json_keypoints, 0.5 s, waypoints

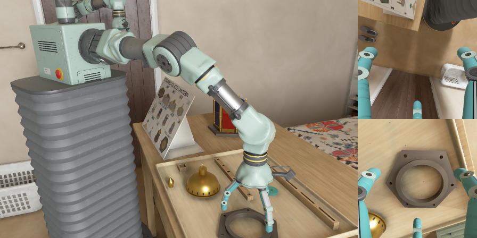R 70 -787 851, 0 -1 -100, -100 -1 0, 137, tips 0 -77 147, 66 38 147, -66 38 147. L 412 190 1203, 0 0 -100, -98 -22 1, 142, tips 0 82 147, 71 -41 147, -71 -41 147. Base. Camera -534 -1091 1371, 68 64 -35, 67 -74 -4
{"right": {"points": [70.5, -785.8, 971.1, 148.8, -785.9, 851.1, -7.9, -787.4, 851.1], "thumb": [0.0, -76.8, 147.0], "index": [65.8, 38.2, 146.7], "middle": [-65.9, 38.0, 146.9]}, "left": {"points": [412.6, 190.5, 1323.1, 332.9, 172.8, 1203.5, 491.2, 208.0, 1202.7], "thumb": [0.0, 82.0, 146.6], "index": [71.1, -41.0, 146.5], "middle": [-71.1, -41.0, 146.5]}, "base": [0.0, 0.0, 0.000]}

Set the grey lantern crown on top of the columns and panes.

{"right": {"points": [67.8, -788.6, 968.9, 146.5, -788.5, 849.0, -10.6, -790.0, 848.8], "thumb": [0.0, -75.9, 146.9], "index": [66.0, 38.4, 146.7], "middle": [-66.2, 38.3, 146.8]}, "left": {"points": [408.2, 186.4, 1325.1, 329.0, 168.7, 1205.2, 487.0, 205.1, 1205.0]}, "base": [7.0, 7.0, -0.025]}
